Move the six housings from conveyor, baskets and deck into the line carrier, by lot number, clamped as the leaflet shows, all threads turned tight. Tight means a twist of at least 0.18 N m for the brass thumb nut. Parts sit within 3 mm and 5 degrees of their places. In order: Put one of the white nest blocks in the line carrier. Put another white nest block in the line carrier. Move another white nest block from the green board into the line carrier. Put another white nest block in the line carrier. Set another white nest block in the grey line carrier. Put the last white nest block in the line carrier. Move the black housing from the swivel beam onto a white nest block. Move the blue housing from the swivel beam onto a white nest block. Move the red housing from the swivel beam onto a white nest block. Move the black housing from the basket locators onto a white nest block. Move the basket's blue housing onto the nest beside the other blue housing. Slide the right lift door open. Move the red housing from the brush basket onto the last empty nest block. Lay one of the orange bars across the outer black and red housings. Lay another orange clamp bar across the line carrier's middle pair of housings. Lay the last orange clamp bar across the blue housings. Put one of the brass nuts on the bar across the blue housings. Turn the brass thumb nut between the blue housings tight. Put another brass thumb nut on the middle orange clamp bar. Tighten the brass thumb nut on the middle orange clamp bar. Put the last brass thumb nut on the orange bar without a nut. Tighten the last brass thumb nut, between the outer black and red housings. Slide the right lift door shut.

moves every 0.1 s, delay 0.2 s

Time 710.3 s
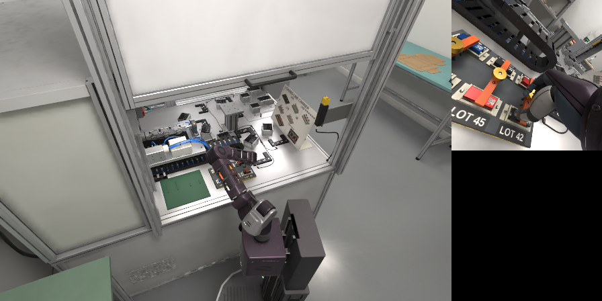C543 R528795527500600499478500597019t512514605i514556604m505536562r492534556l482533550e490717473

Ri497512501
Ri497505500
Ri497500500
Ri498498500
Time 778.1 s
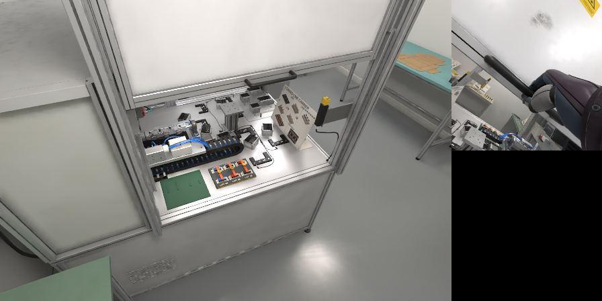C543 R481668781531554422520416450000t513543600i515550605m503542604r490546602l475555593e486697879

R497559505e516542500
R497559505e514544500
R497559505e511545499
R497559505e509545501
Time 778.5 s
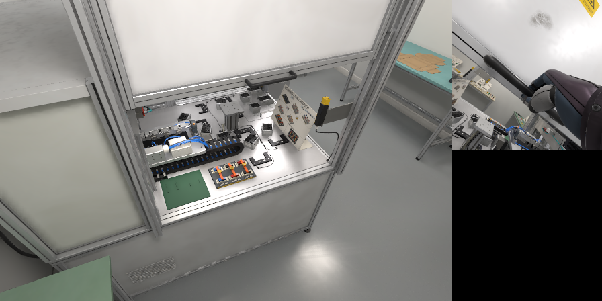C543 R481688781531554422520416450000t513543600i515550605m503542604r490546602l475555593e491709879

R497559505e507548502
R497559505
R498559505e502549505
R498559505e498548505
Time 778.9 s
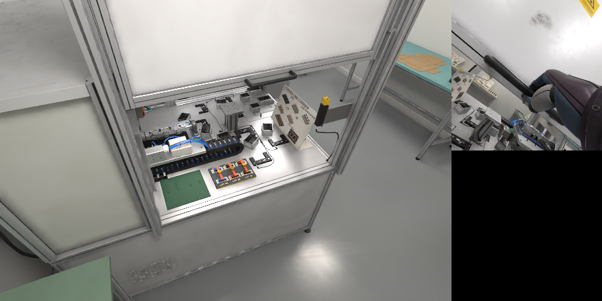C543 R481711781531554422520416450000t513543600i515550605m503542604r490546602l475555593e494726879

R498560505e496549507
R498560505e493549508
R498560505e490549510
R498560505e487548511
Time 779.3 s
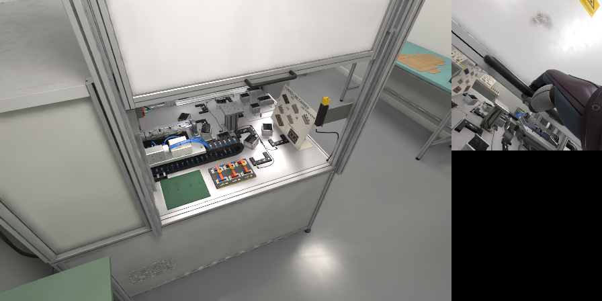C543 R481736781531554422520416450000t513543600i515550605m503542604r490546602l475555593e493749881

R498561504e485547513
R498561504e482545513
R498561504e480544514
R498561504e477542514
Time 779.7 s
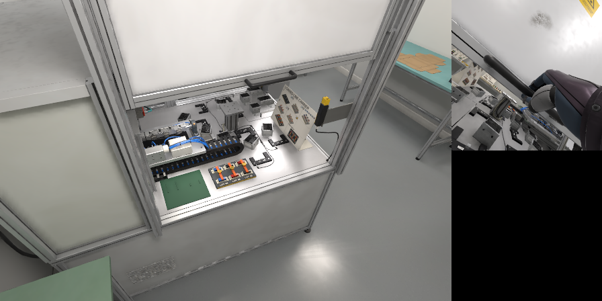C543 R481756781531554422520416450000t513543600i515550605m503542604r490546602l475555593e490763884

R498560504e475540513
R498560504e473537512
R498557504t503514492i501481492e473534511
R498551504e475529509
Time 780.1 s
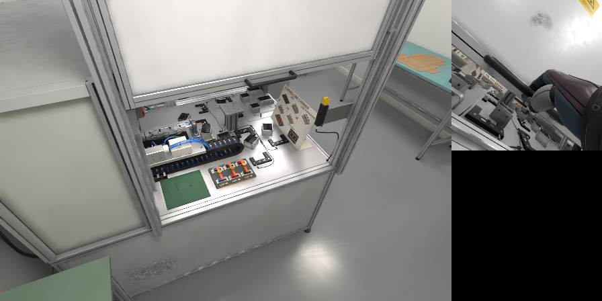C543 R481778781531554422520416450000t513543600i515549605m503542604r490546602l475555593e481778888

R499541505e479522507
R500531506i493484494m501496498e483516506
R500521507e487511505
R499514507e491508503
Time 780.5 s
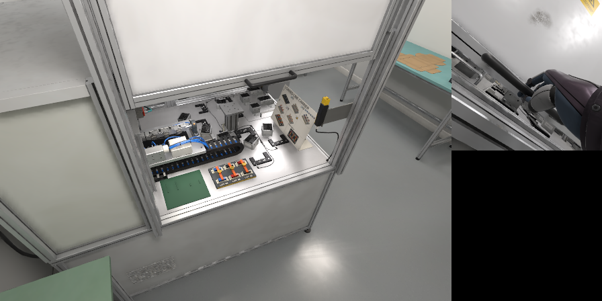C543 R480799780531554422519416449000t515543600i524546605m503540603r490544601l477554593e471790891

R498511506i500482492
R498510506
R498509506
R500508507i494484494
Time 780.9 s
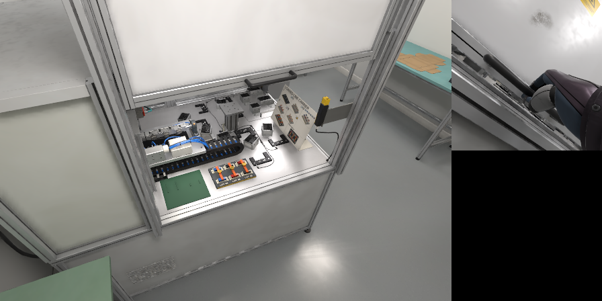C543 R480803780531554422520416450000t514544599i520548606m504540603r490545601l476554593e469792891

R500508508
R500508508i492486494
R500509508
R500509507
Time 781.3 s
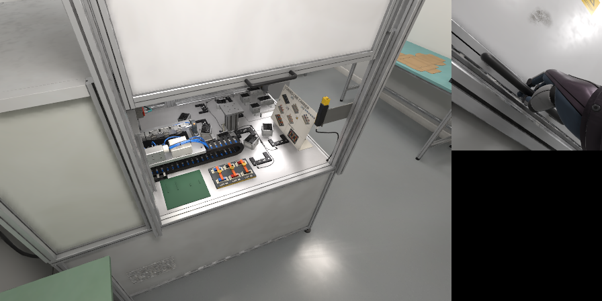C543 R480806780531554422519416449000t515544599i525547606m504539602r490544601l478553593e467793891

R499509506i499482493
R498509506i501481492
R498507506
hold
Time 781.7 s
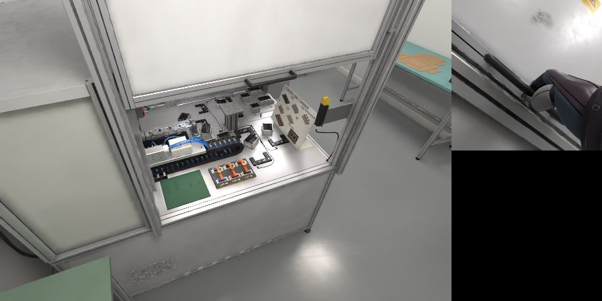C543 R481808780531554422520416450000t513545599i515549606m504540603r490545601l475554593e466794891

hold
R499499501500500500500
hold
R499499502
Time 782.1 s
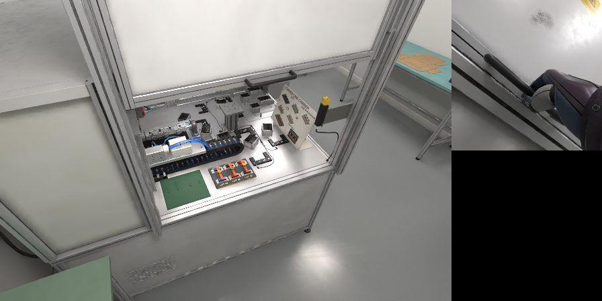C543 R481809780531554422520416450000t513545599i514549606m504540603r490545601l475554593e465795891

Rt503514492i502482493l501496499
R500499501500500500500
Rm500498499
hold
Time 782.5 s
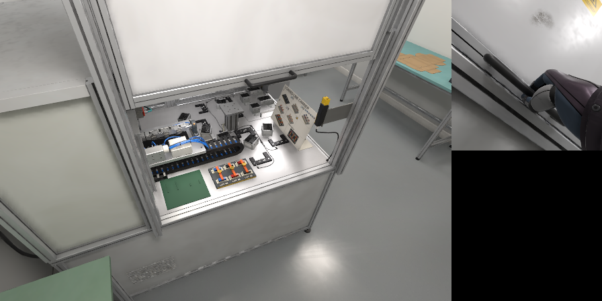C543 R481809780531555422521416450000t513544599i516548606m504539602r490544601l476553593e465795890

Rt502514491
R500499501500500500500
Ri499484493
Rm501498499
hold
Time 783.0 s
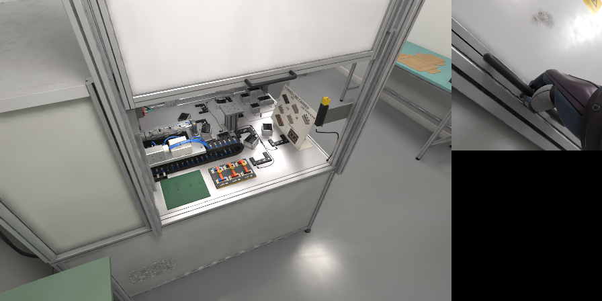C543 R481809780531555422521416450000t513544599i518547606m503539602r490543601l476552592e465795890

Ri494486494
Rt502514491i493486494l501498500
Rt502513491i493486493l502498500
Rt501506496i496493498m500499500l501499500
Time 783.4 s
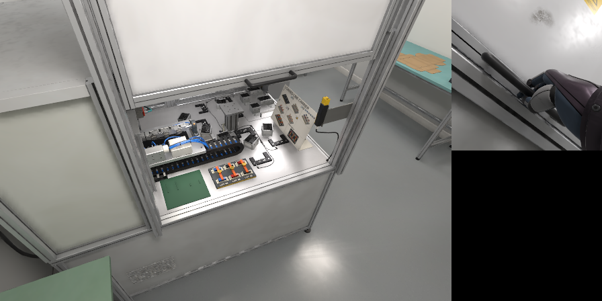C543 R480809779531555422521416449000t515544599i524544604m504538602r490543601l477550592e466795890

Rt501498499i508500500m499500500l500500499
Rt501496499i509501500m500503500r500503500l500502500
Rt500494500i505504500m500505501r500505500l500502500
Rt499483503i503513500m500517502r500511501l500511500
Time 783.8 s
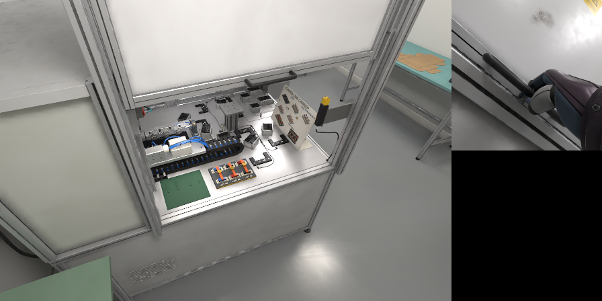C543 R481809779531555422521416449000t515542598i524547606m504538602r490544601l477551592e465795890

Rt498478505i499518500m500521503r500514501l500513500
Rt498480505i496515500l501511500
Rt498487503i494507500m500511501r500511501l500507499
Rt499493502l500502499
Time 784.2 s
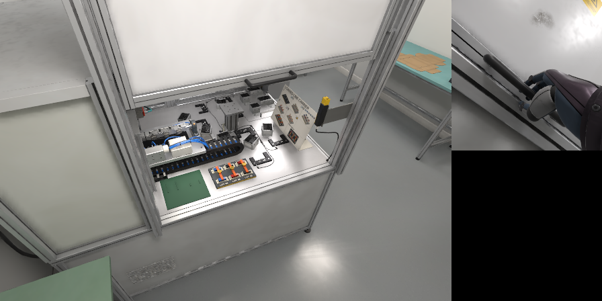C543 R481809780531555422521416450021t513525601i525561606m504556604r490556601l477562592e465795890

Ri496499500
hold
hold
R497498507499501499500t501500500
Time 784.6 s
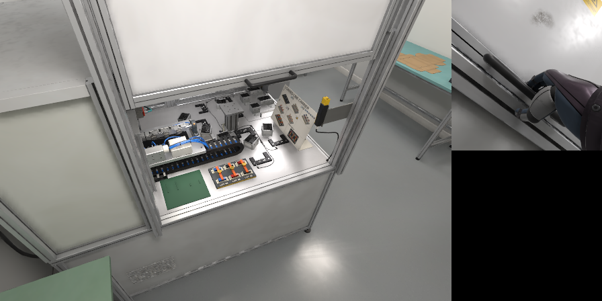C543 R481809780531555422521416449036t512515604i518564606m504563605r490564602l477566591e465795890

R494495517499502498500
R490490527e508495524
R488483532e518486525
R487478534m499499500e526477524
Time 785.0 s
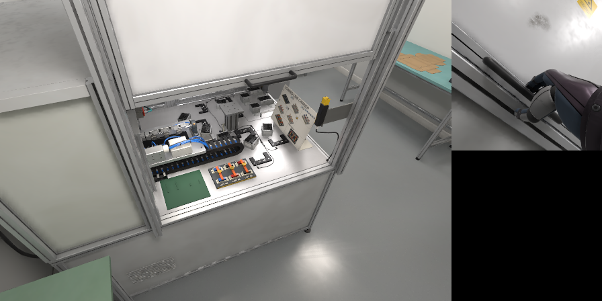C543 R479807785531554421519416450037t513515604i518565606m504564605r490564602l477566591e467794896

R486475536e530470522
R486475536e528468519
R487477535e525468516
R489481529e520472511
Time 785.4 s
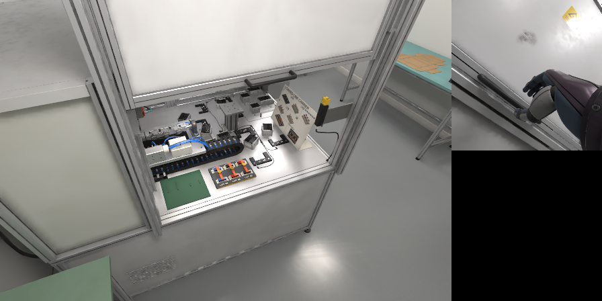C543 R474799798531554421519416450036t513515604i518564606m503563605r490564602l477566591e475787903

R491485522e515477506
R494490514e510485502
hold
hold
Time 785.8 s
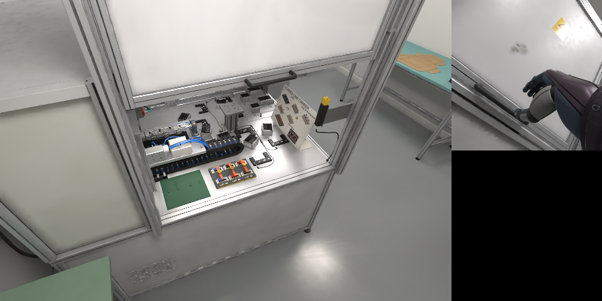C543 R470792809531554421519416450036t513515604i518564606m503563605r490564602l477566591e484774908

hold
hold
hold
hold
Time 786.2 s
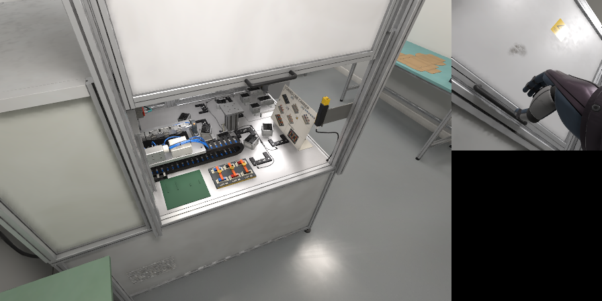C543 R470791809531554421519416450036t513515604i518564606m503563605r490564602l477566591e484774908

hold
hold
hold
hold
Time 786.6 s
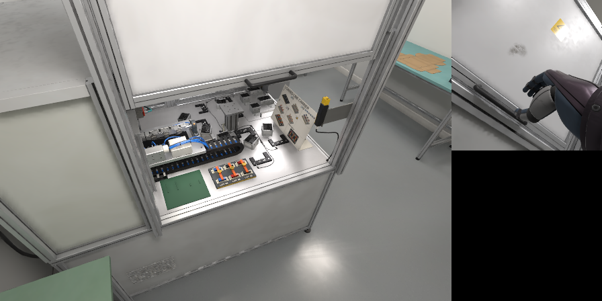C543 R470791809531554421519416450036t513515604i518564606m503563605r490564602l477566591e484774908

hold
hold
hold
hold
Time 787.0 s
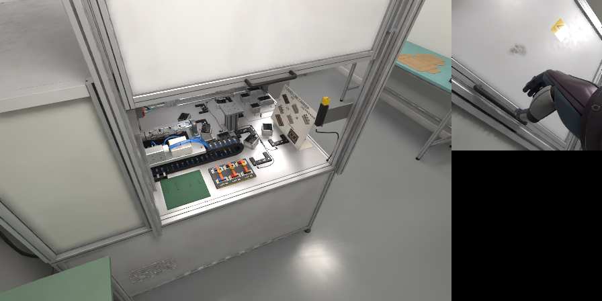C543 R470791809531554421519416450036t513515604i518564606m503563605r490564602l477566591e484774908

done
